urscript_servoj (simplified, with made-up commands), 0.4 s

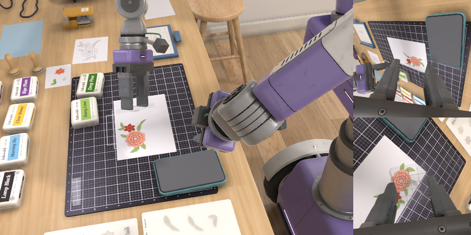R joints 2 65 6 63 11 45 30, 618 -21 864, 11 55 -83, 58 64 50, 50. L joints 24 36 10 103 27 42 -55, 489 156 933, 16 -66 -73, 36 73 -58, 40. Torso joints 217. Camera 599 700 1487, -8 -72 -69, -99 15 -5
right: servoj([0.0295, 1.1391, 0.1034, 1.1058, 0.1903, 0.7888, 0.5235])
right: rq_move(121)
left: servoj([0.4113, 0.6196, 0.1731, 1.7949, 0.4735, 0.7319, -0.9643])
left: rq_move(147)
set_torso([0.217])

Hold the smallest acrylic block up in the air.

right: servoj([0.2195, 1.1293, 0.3061, 1.2031, 0.3466, 0.7933, 0.3744])
right: rq_move(148)
left: servoj([0.5615, 0.8197, 0.3312, 1.6176, 0.5845, 0.8872, -1.2019])
